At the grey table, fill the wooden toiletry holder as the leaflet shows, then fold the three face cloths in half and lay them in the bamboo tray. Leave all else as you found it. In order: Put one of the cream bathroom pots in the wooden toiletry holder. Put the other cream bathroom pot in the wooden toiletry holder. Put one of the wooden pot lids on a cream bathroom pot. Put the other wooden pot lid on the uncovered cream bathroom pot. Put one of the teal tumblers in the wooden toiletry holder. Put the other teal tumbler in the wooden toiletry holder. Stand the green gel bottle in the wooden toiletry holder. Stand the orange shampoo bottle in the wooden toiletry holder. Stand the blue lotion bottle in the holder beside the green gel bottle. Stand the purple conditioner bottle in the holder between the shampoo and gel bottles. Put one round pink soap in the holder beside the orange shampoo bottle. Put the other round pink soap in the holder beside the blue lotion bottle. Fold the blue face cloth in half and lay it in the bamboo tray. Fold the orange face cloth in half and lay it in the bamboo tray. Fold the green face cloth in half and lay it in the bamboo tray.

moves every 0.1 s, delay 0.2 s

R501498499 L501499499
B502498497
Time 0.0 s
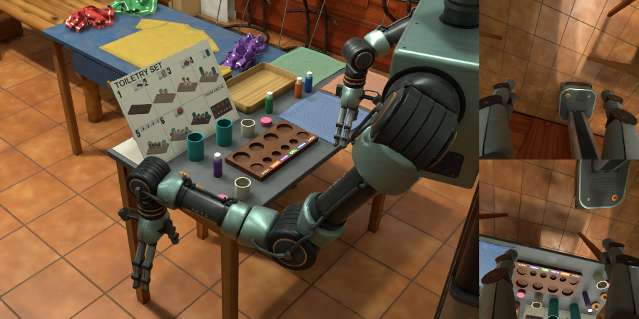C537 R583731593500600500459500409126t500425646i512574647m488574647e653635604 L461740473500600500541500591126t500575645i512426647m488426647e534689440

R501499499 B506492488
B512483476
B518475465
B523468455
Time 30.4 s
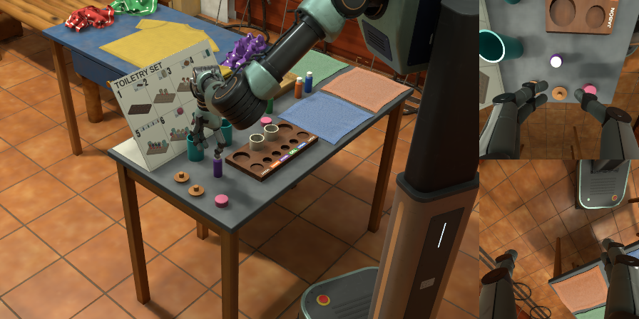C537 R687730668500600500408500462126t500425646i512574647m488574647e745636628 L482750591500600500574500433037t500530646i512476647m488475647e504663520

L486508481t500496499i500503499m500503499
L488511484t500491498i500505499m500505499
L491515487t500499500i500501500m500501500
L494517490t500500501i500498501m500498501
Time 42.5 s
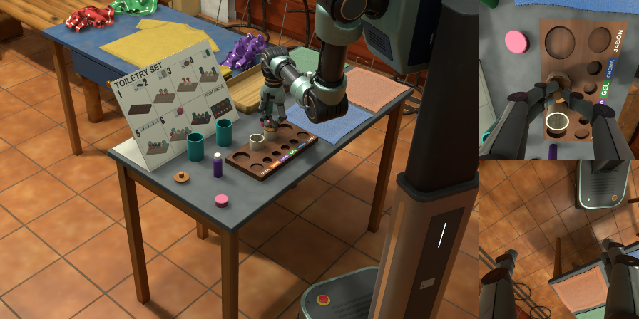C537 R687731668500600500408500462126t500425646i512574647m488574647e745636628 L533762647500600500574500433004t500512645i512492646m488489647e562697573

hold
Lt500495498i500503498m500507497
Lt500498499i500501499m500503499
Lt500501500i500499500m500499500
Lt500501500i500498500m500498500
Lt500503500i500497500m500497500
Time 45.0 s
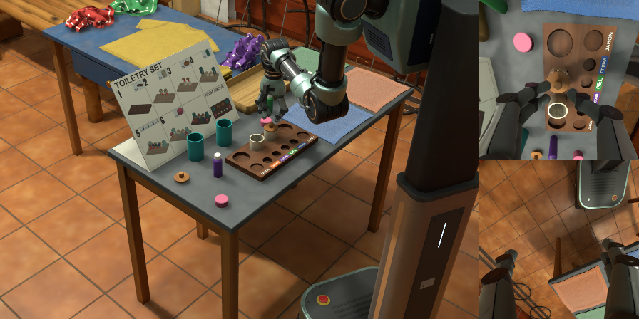C537 R687731668500600500408500462126t500425646i512574647m488574647e745636628 L531752646500600500574500433025t500521645i512479646m488479646e560698571

L474498481
L473499480
L472500479
L471500478
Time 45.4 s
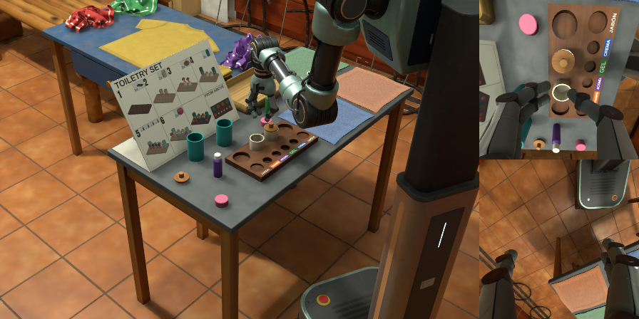C537 R687731668500600500408500462126t500425646i512574647m488574647e745636628 L521750639500600500574500433025t500521645i512479646m488479646e550698564

L470499477
L470499477
L468499477
L468500476
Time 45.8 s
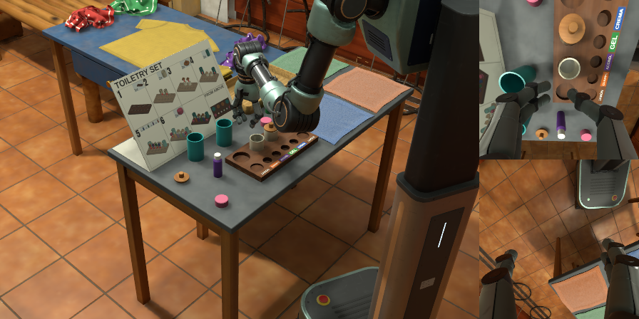C537 R687731668500600500408500462126t500425646i512574647m488574647e745636628 L507750628500600500574500433025t500521645i512479646m488479646e536695555

L468500476
L469499477
L468499476
L468499477
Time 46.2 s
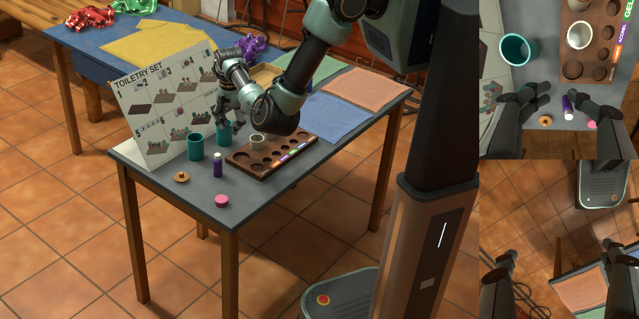C537 R687731668500600500408500462126t500425646i512574647m488574647e745636628 L495750620500600500574500433025t500521645i512479646m488479646e523689545

L468500476
L469500477
L470499477
L471499478
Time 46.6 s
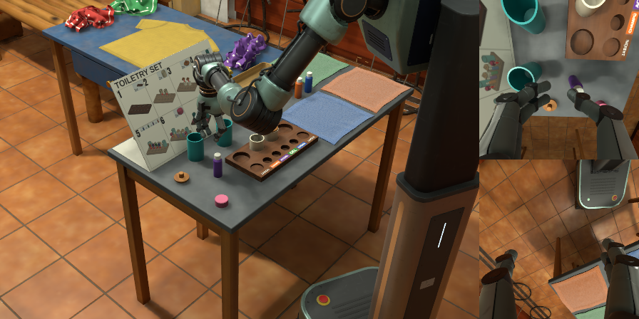C537 R687731668500600500408500462126t500425646i512574647m488574647e745636628 L481750610500600500574500433025t500521645i512479646m488479646e512680537

L473502479
L474507480
L479514484
L484519488
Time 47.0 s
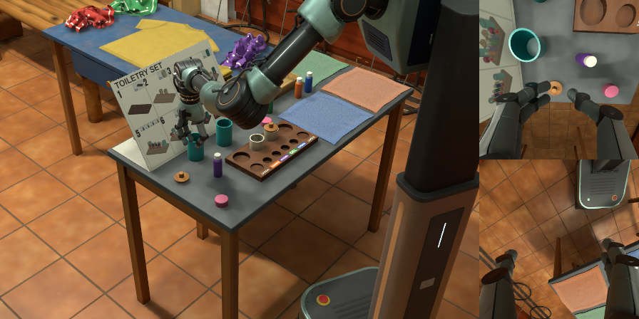C537 R687730668500600500408500462126t500425646i512574647m488574647e745636628 L468751601500600500574500433025t500521645i512479646m488479646e506673534

L490523492
L495524495
L499523498
L501521499
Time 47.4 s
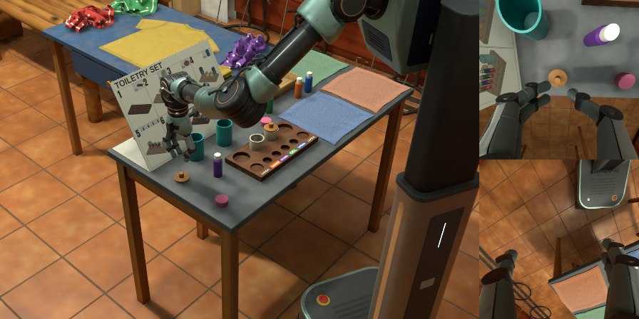C537 R687730668500600500408500462126t500425646i512574647m488574647e745636628 L462761596501600500574500433025t500521645i512479646m488479646e508676537

L500518500
L500516499
L501510499
L501503499
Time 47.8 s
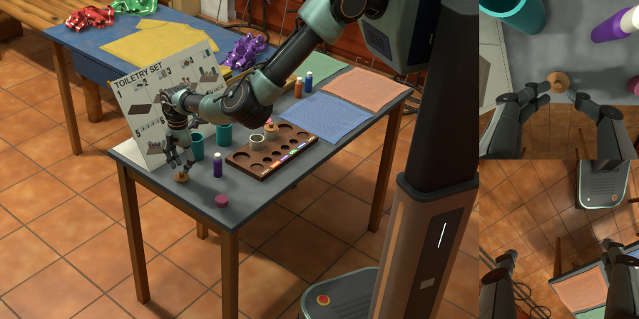C537 R687730668500600500408500462126t500425646i512574647m488574647e745636628 L462769596500600500574500433025t500521645i512479646m488479646e511680542

hold
hold
hold
hold
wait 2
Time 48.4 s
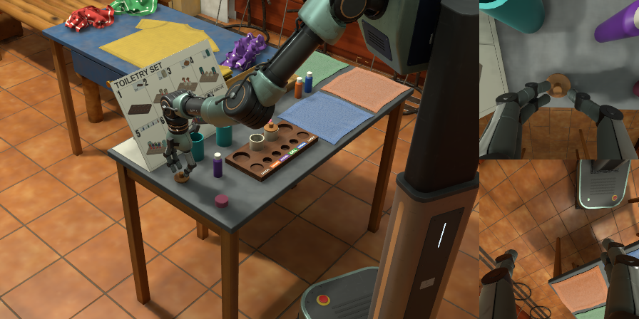C537 R687731668500600500408500462126t500425646i512574647m488574647e745636628 L462771596500600500574500433025t500521645i512479646m488479646e511681543

hold
L501503500
L501506500
L501507500
L500505500
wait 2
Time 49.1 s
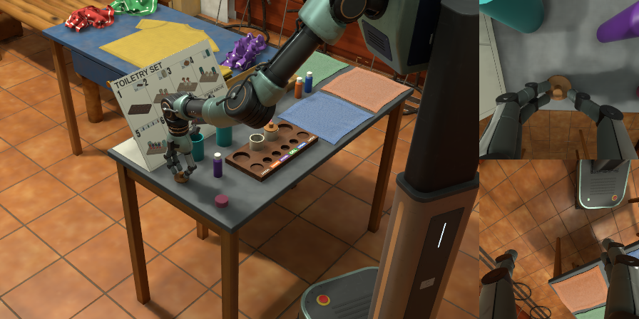C537 R687731668500600500408500462126t500425646i512574647m488574647e745636628 L462774596500600500574500433025t500521645i512479646m488479646e512682545

Lt500497500i500503500m500503500
Lt500496500m500504500
Lt500496500i500504500m500504500
Lt500496500i500504500m500504500
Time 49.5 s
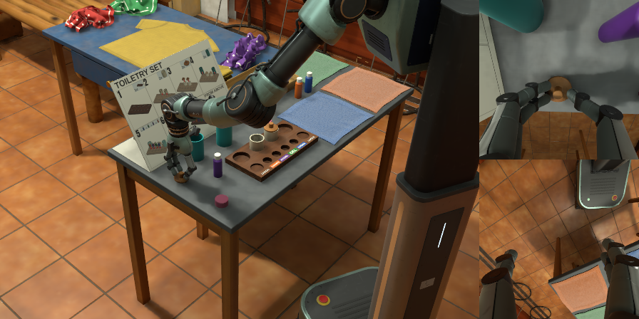C537 R687730668500600500408500462126t500425646i512574647m488574647e745636628 L462774596500600500574500433020t500518645i512482646m488482646e512682545

Lt500496500m500504500
Lt500496500i500504500m500504500
Lt500496500i500504500m500504500
Lt500496500m500504500
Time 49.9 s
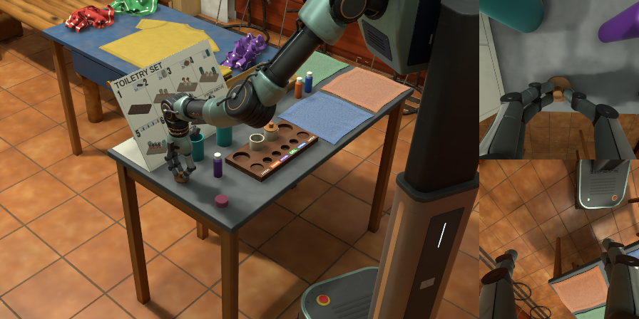C537 R687731668500600500408500462126t500425646i512574647m488574647e745636628 L462774596500600500574500433011t500514645i512486646m488486646e512682545

Lt500496500i500504500m500504500
Lt500501500i500504500m500499500
Lt500499499i500499500m500501499
Lt500495498i500501499m500503499
Lt500493498i500502499m500505499
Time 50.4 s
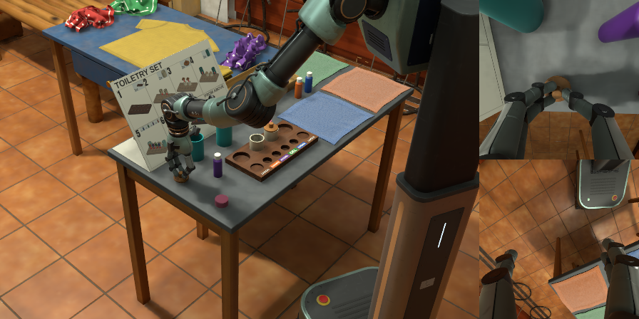C537 R687731668500600500408500462126t500425646i512574647m488574647e745636628 L462774596500600500574500433008t500513646i512489647m488487647e512682545

hold
Li500503499
hold
L500500499i500504499m500505498
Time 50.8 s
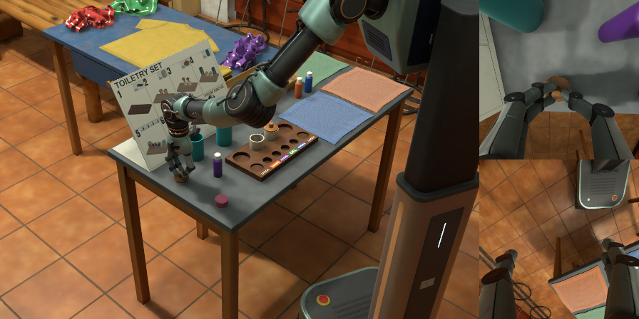C537 R687731668500600500408500462126t500425646i512574647m488574647e745636628 L462774596500600500574500433006t500511645i512488646m488488647e512682545

L500499499
L500493499t500495498
L500487499
L501481499i500504498
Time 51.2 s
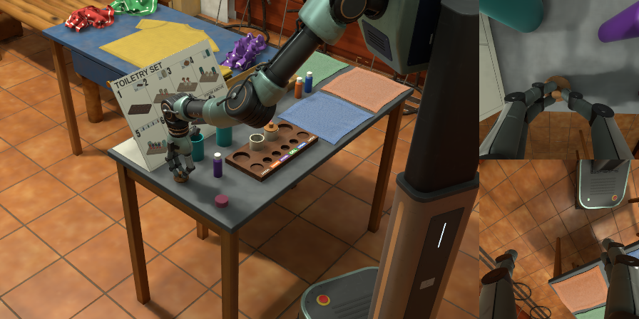C537 R687731668500600500408500462126t500425646i512574647m488574647e745636628 L462774596500600500574500433005t500511645i512488646m488488647e512682544

L501478499
L500476499
L500474500
L503471501
